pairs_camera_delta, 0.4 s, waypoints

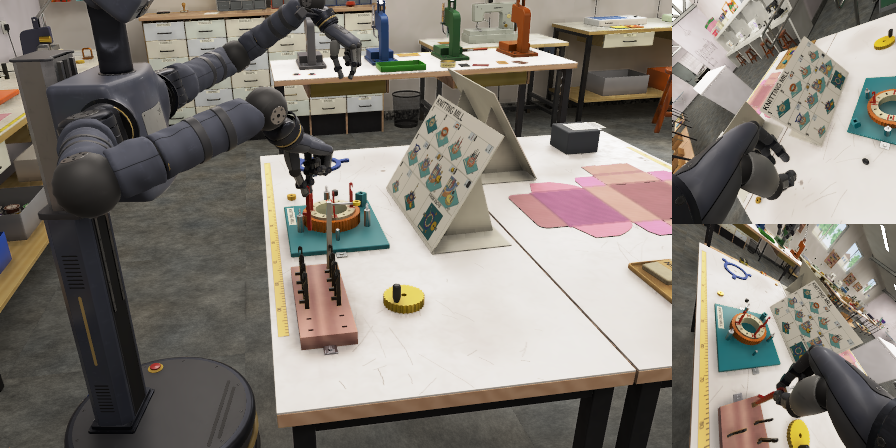R -56 -71 1175, 8 88 47, 56 -43 71, 0, tips 15 38 124, 16 53 126, 7 44 64, -10 42 58, -22 41 52. L 28 -420 1674, 4 91 41, -89 -16 43, 5, tips 16 -32 124, 16 -61 125, 6 -44 74, -9 -40 65, -21 -39 59. Base. Camera 629, -3 -91 -41

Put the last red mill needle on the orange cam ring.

R: position x=+13 y=-61 z=+134 rotation rx=+1.5 ry=+21.7 rz=+9.8 grip=+1 thumb thumb_x=+1 thumb_y=+8 thumb_z=-2 index index_x=+1 index_y=-7 index_z=-2 middle middle_x=+0 middle_y=+0 middle_z=+1 ring ring_x=+0 ring_y=+0 ring_z=+0 little little_x=+0 little_y=+0 little_z=+0 | L: position x=+0 y=+0 z=+0 grip=-1 thumb thumb_x=+0 thumb_y=+0 thumb_z=+0 index index_x=+0 index_y=+0 index_z=-1 middle middle_x=+0 middle_y=+0 middle_z=+0 ring ring_x=+0 ring_y=+0 ring_z=+0 little little_x=+1 little_y=+0 little_z=+0 | base forward=+0 left=+0 turn_left=+0.0
